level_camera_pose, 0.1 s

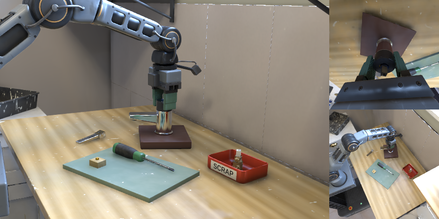R 6 280 1168, 1 100 2, 54 1 -84, 46. Camera 1244, 1 25 97, 100 -2 0
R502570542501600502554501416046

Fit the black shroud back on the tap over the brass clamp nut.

R501574542499600501555501416037
